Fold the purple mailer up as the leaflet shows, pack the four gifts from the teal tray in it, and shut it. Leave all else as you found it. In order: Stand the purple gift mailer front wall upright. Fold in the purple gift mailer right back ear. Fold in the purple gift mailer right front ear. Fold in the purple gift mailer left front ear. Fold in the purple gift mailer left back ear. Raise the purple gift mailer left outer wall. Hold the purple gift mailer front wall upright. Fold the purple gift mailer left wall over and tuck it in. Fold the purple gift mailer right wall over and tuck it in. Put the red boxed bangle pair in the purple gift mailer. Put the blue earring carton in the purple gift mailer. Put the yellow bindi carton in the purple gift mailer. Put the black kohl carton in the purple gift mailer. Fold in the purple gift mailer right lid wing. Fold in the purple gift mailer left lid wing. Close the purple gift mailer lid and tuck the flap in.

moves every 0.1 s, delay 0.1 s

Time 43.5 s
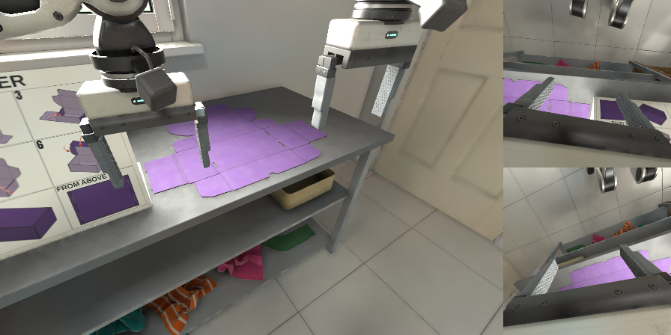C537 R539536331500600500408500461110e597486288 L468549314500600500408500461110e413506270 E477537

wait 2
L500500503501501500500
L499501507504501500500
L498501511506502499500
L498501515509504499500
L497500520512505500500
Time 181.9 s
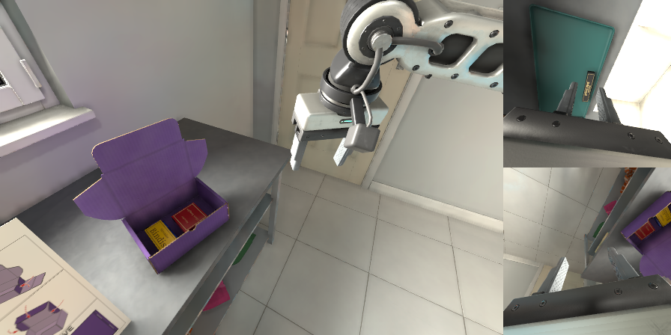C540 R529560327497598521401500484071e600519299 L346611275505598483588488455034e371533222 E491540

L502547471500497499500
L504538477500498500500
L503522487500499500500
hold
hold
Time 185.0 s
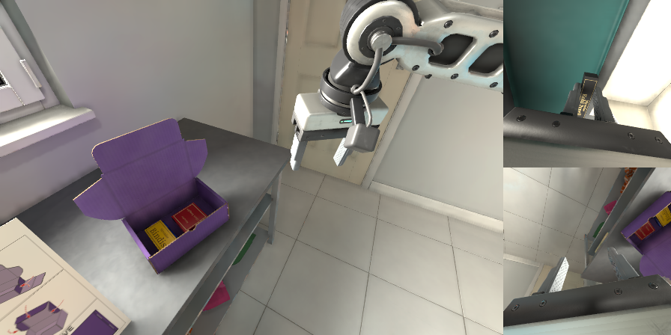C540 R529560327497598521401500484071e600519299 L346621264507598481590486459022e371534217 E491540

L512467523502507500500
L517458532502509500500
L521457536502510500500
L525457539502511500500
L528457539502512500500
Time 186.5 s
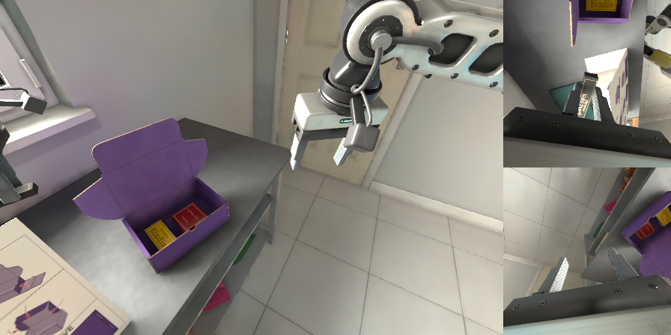C540 R529560327497598521401500484071e600519299 L404569319495600491551495414022e380519257 E491540

L556508526501511501500
L556514524501511501500
L555521523501511501500
L552526523502511501500e532505534
L548532523502512501500
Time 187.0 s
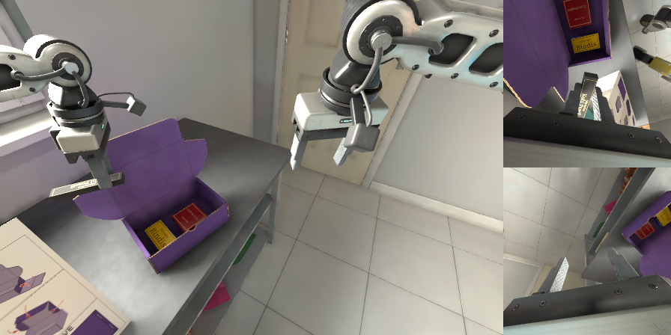C540 R529560327497598521401500484071e600519299 L434577332491599494532497405022e396520278 E491540

L545537523501512501500
L540542525501511501500
L535546526501511501500
L529549527501511501500
L523550527502511502500
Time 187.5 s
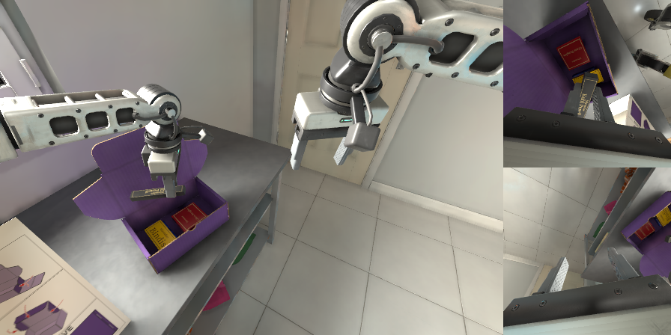C540 R529560327497598521401500484071e600519299 L455601346489599497511498401022e418532292 E491540

L515547523502510502500
L508544516501508501500
L502546509501505501500
L499547503
L498537501
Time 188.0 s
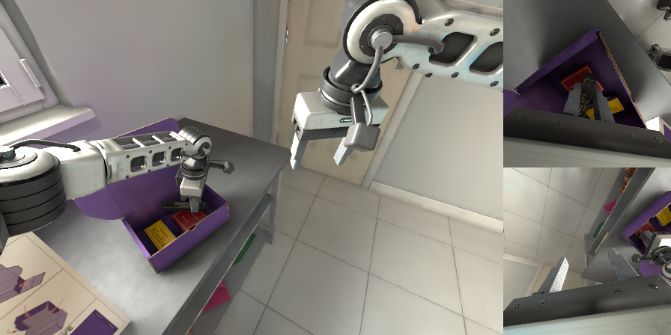C540 R529560327497598521401500484071e600519299 L461627353486599500499500400022e434548295 E491540

L498523500500500500511
L498510500
L499503500
hold
L500500500
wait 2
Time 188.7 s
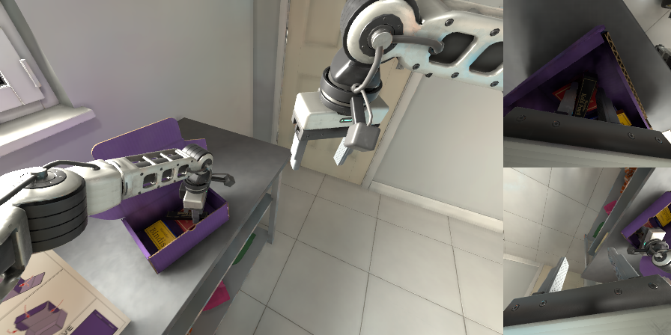C540 R529560327497598521401500484071e600519299 L460633353486599500499500400033e436551294 E491540

L500483500
L500466500
L499460500
L500461499500501500505
L500460494500510499500
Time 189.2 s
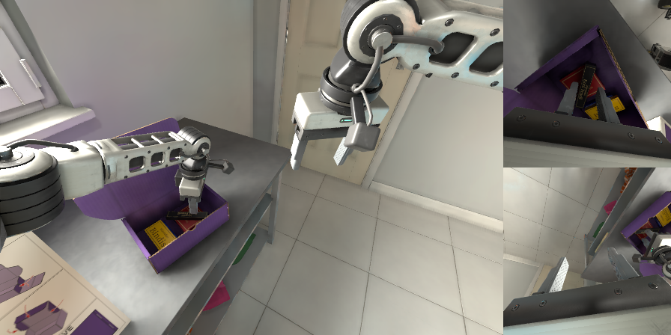C540 R529560327497598521401500484071e600519299 L460617353486599501498500400038e430542295 E491540

L498458487500521499507
L496455479500528499500
L496452472500532499507
L496451468501534499500e465466483
L496451467501534500507e467470480
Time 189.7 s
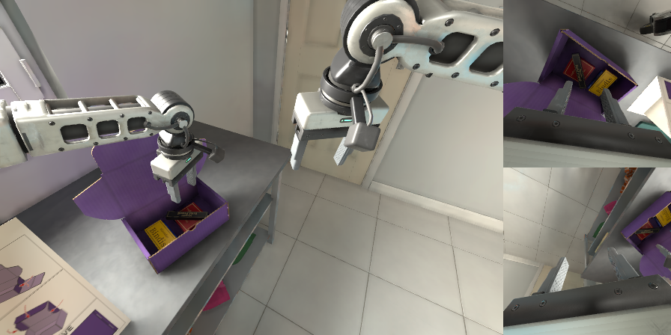C540 R529560327497598521401500484071e600519299 L458591341490599509448502415052e411525289 E491540

L496452466501533501500e471475479
L495453465501534502506e474477478
L495453464501534503500e476477476
L496454466502533503505
L497459470502529503500
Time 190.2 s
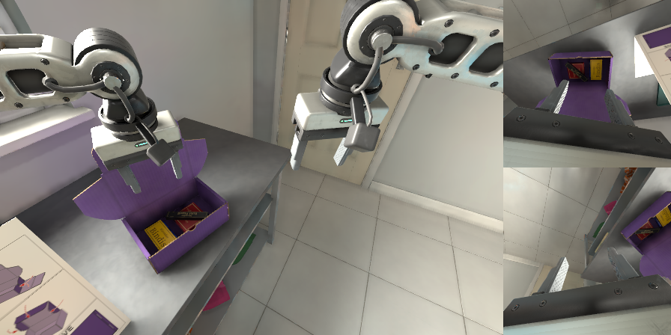C540 R529560327497598521401500484071e600519299 L456565322495598518407502462070e397512276 E491540

L497466475501524502500
L498481486500514501500
L499494496
hold
L501500500500500500500
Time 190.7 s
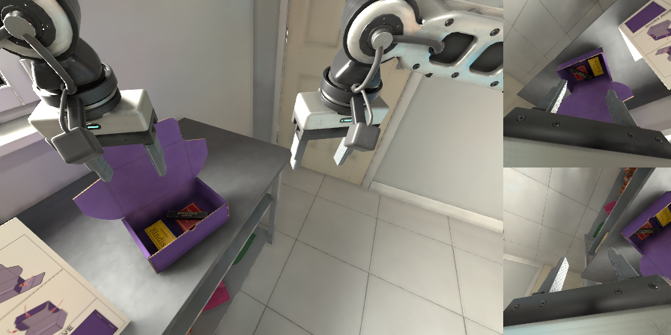C540 R529560327497598521401500484071e600519299 L455556315497598520401500484070e393509271 E491540

hold
hold
B499500499
B494500490
L500500500 B485500473
B476501456
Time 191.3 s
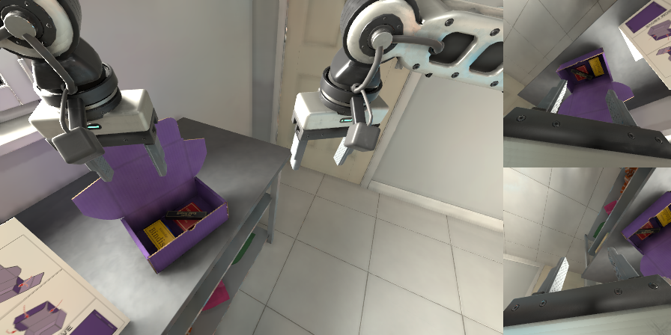C540 R529560327497598521401500484071e602519296 L455556315497598520401500484070e394509271 E491540

R502499498 L502499499 B468502445
B465502440
R501500499 B466502441
B472501450
R499500501 B480501464
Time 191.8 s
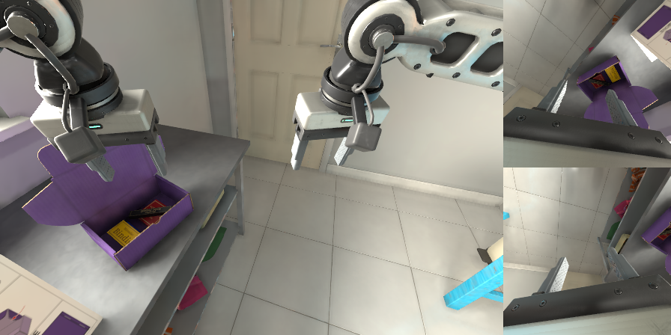C540 R530560327497598521401500484071e602519296 L455556315497598520401500484070e394509272 E491540

B491500482
L498501501 B503500492
R498501502 B515500488
B528500476
R501501501 B540499464
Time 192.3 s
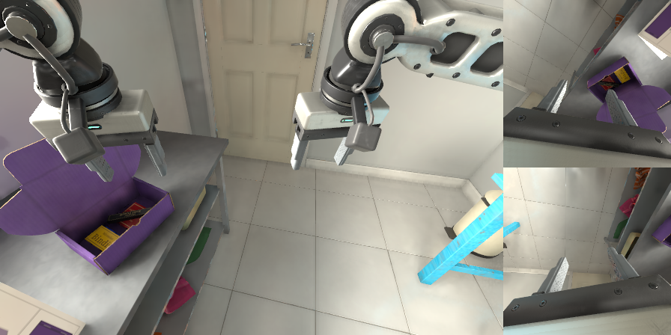C540 R529560327497598521401500484071e601519300 L455556315497598521401500484070e393509275 E491540

L501501502 B549498455
B556497448
B560497444
B562496442
B562496443
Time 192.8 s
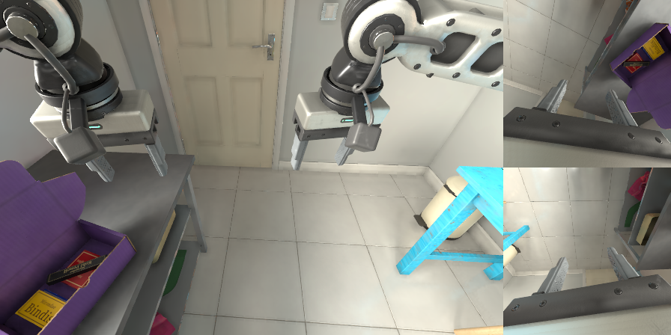C540 R529560327497598521401500484071e602519300 L455556315497598520401500484070e394509277 E491540

R501500500 B558497447
B551498453
B542498460
B531499470
R500500499 B519500482
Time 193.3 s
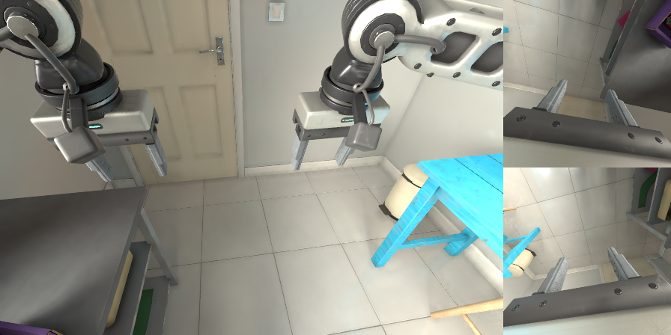C540 R529560326497598521401500484071e601519299 L455556315497598520401500484070e393509273 E491540

L499499498
B499500504
B498500513
B498500521
B498500528
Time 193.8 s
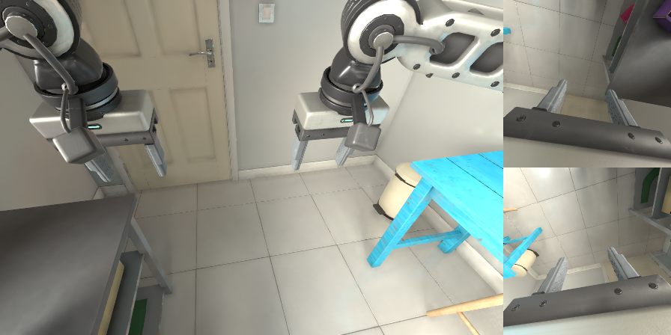C540 R529560327497598521401500484071e599519300 L455556315497598520401500484070e392509270 E491540

R499500500 L499500499 B498500535
B498500542
R499500501 B497500549
B496500556
B496499561
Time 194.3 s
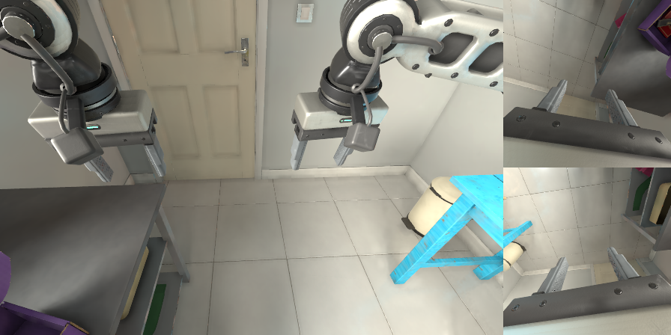C540 R529560327497598521401500484071e598519301 L455556315497598520401500484070e392509268 E491540

R499500499 B495499566
L500500500 B495500571
B495500575
L499500500500499500500 B494500577
L500500500 B494499579
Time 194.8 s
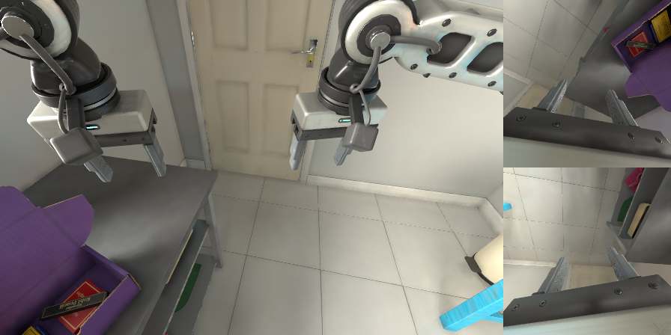C540 R529560327497598521401500484071e597519302 L455556315497598520401500484070e391509267 E491540

B494499581
B494499582
B494500582
B494500581
B494500579
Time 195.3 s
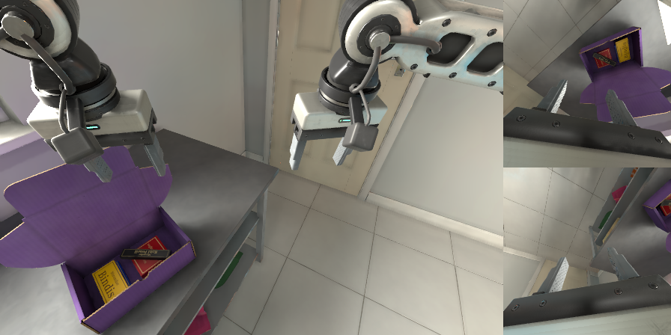C540 R529560327497598521401500484071e597519302 L455556315497598520401500483070e391509267 E491540

B495499577
B495499574
B495500570
B495500565
B496500560
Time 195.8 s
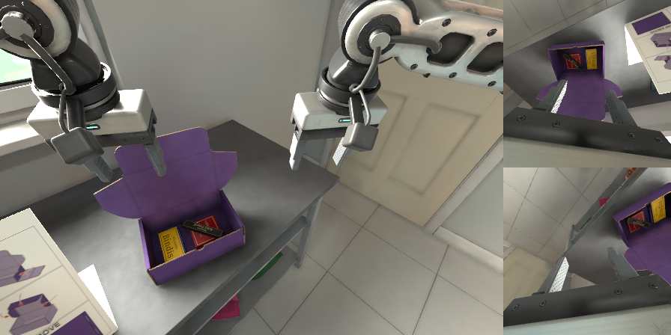C540 R529560327497598521401500484071e598519301 L455556315497598520401500483070e392509268 E491540

B496500554
B496500547
B497500541
R501499500 L501500500 B498500534
B498500526
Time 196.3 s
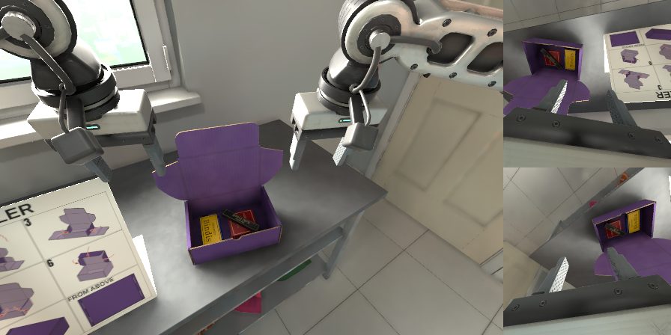C540 R529560327497598521401500484071e599519300 L455556315497598521401500483070e392509270 E491540

R501500500 B499500518
L501500500500501500500 B499500510
hold
hold
R501500500
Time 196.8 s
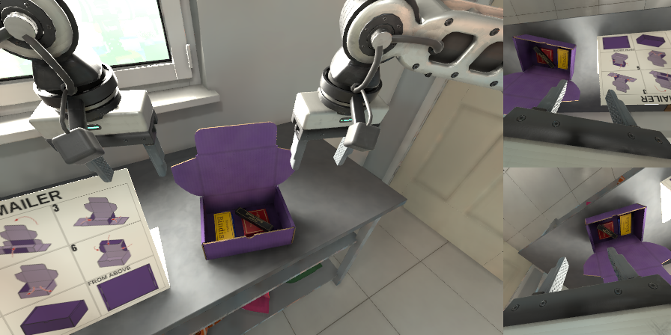C540 R529560327497598521401500484071e600519299 L455556315497598520401500484070e393510271 E491540

hold
hold
hold
R500503500 L500503500
R500509500e500509500 L500509500e500509500
R500516500e500517500 L500516500e500517500
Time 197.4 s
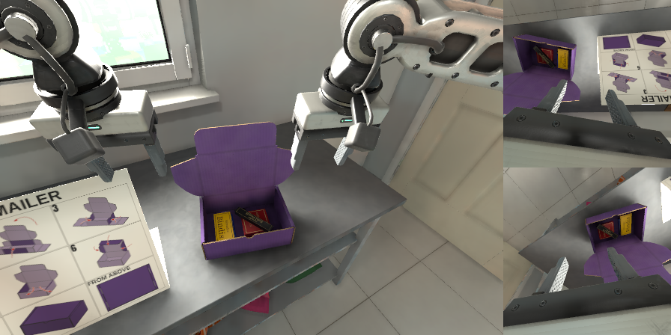C540 R529561327497598521401500484071e600521299 L455557315497598520401500484070e393511271 E491540

R500521500e500521500 L500521500e500521500
R500525500e500522500 L500525500e499523500
R500525500e500523500 L500526500e499523500
R500522501e500522500 L500522500e500521500
R500521500e500521500 L500521500e500521500
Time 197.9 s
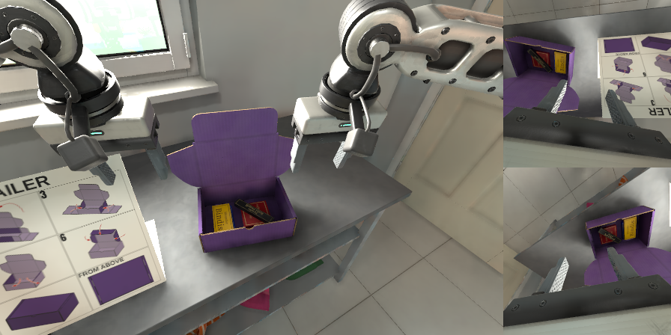C540 R529562327497598521401500484071e600521299 L455558315497598521401500484070e393511271 E491540

R500520500e500520500 L500520500e500521500
R500520500e500521500 L500521500e500521500
R500521500e500521500 L500520500e500521500
R500521500e500521500 L500520500e500521500
R500520500e500520500 L500520500e500520500
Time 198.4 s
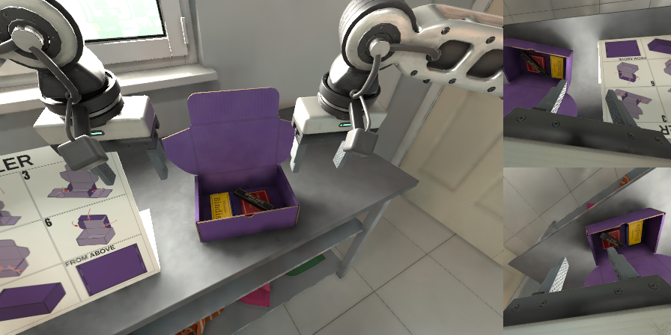C540 R529562327497598521401500484071e600521299 L455558315497598521401500484070e393511271 E491540

R500517500e500519500 L500518500e500519500
R500513500e499517500 L500513500e501516499
R500506500 L500506500e501508499
R500501500 Le500503500
hold
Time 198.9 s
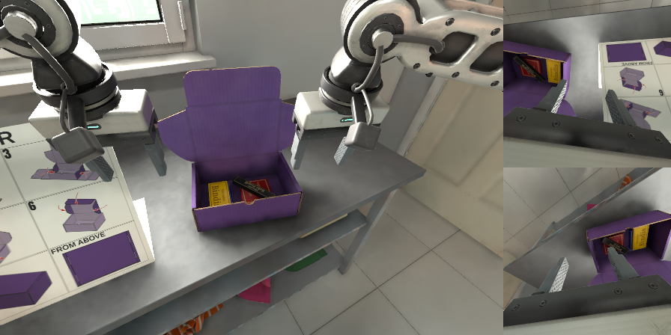C540 R529559327497598521401500484071e600519299 L455556315497598521401500484070e393509271 E491540

hold
hold
R501497511498510502496 L500498510499490497496
R501492523496520504490 L499495521498479495491
R502489530495526505500 L499493528496472494500
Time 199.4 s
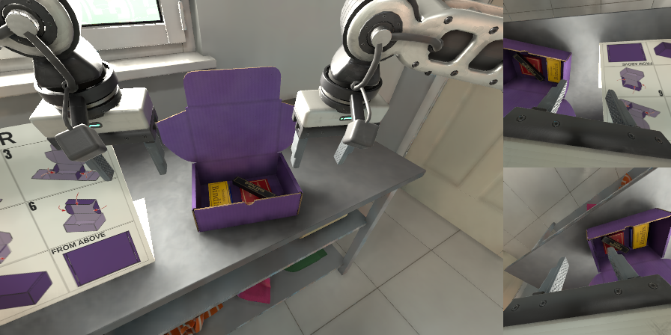C540 R530559330497598519400498495060e599519300 L455555318498598519404503474061e395509273 E491540

R502487532495529505495 L499491530496469493495
R502486533494530505500 L498490531497468493500
R502485534494530504495 L498490531496468494494
R503486534495530503500 L498491531496468495500e520494513
R502487534495530503495 L499491531496468495495e523493514
